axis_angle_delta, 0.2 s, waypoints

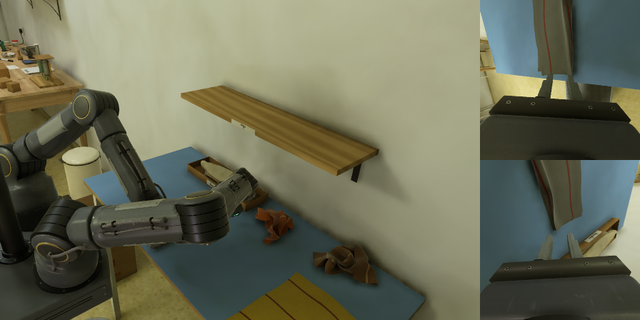R 536 -170 70, 11 58 -80, 14 79 59, 28. L 301 -147 68, 25 53 -81, -14 -81 -57, 28. Base. Camera -74 -911 784, 60 64 -48, 75 -66 6

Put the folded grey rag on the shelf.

right position: -0.6 -0.6 1.0; rotation: -0.42 0.44 -0.79 8.8; gripper: 3.2
left position: 0.7 2.9 1.1; rotation: -0.48 0.11 -0.87 9.2; gripper: 3.2
base: 0.0 0.0 0.0
